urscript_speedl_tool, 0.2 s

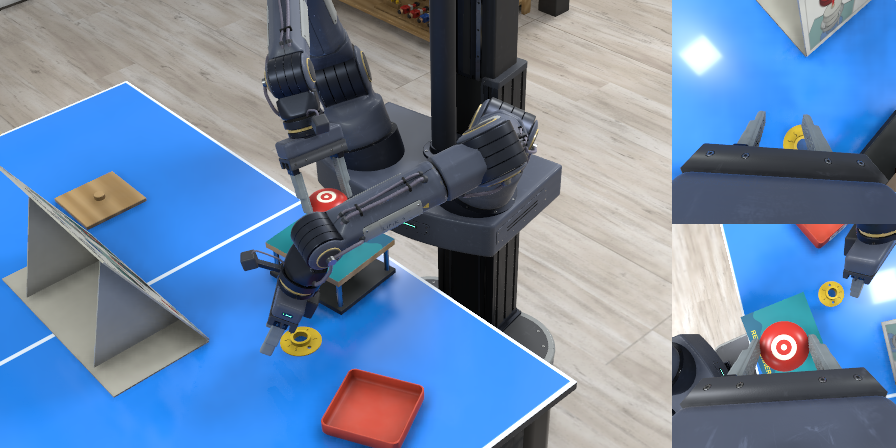R -90 1082 1507, 21 92 -34, -86 1 -51, 68. L -191 1205 1300, -42 90 5, 11 0 99, 52. Camera 1313, -4 60 80, 100 7 0

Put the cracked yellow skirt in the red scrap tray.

speedl(in_tool([0.000, 0.000, 0.000, 0.00, 0.00, 0.00]), a=5) # right
rq_move(118) # right
speedl(in_tool([0.000, 0.000, 0.000, 0.00, 0.00, 0.00]), a=5) # left
rq_move(134) # left
